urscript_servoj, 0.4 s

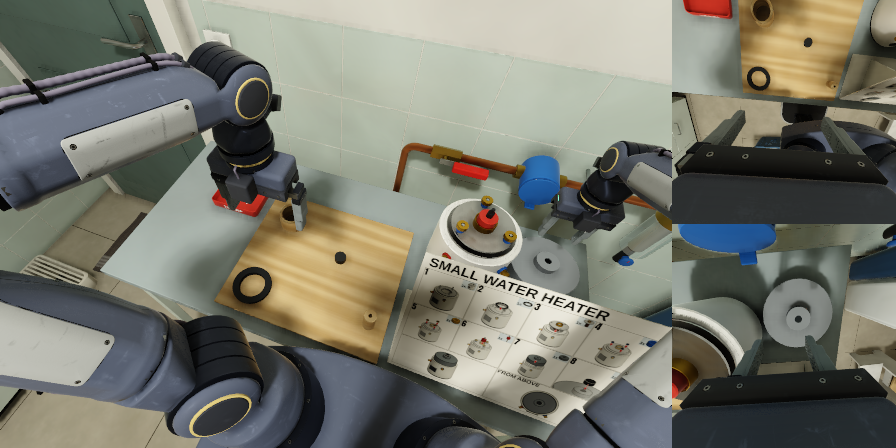R joints 15 49 10 68 -31 63 6, 588 -312 183, 1 0 -100, 0 -100 0, 60. L joints -37 -10 -22 116 -23 80 21, 301 238 383, 0 0 -100, 0 -100 0, 110. Torso joints 590. Base. Head 20 56. Camera 40 24 812, 53 19 -83, 34 -94 0
servoj([0.2630, 0.8546, 0.1770, 1.1949, -0.5430, 1.0994, 0.1039]) # right
rq_move(116) # right
servoj([-0.6530, -0.1760, -0.3854, 2.0268, -0.4092, 1.3953, 0.3726]) # left
rq_move(0) # left
set_torso([0.590])
set_base([0.000, 0.000, 0.0000])
set_head([0.3452, 0.9705])

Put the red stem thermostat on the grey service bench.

servoj([0.1551, 0.7416, 0.2255, 1.2092, -0.5312, 1.2513, 0.1986]) # right
servoj([-0.6533, -0.1766, -0.3848, 2.0247, -0.4089, 1.3974, 0.3724]) # left
set_base([0.000, 0.000, -0.0001])
set_head([0.3426, 0.9696])
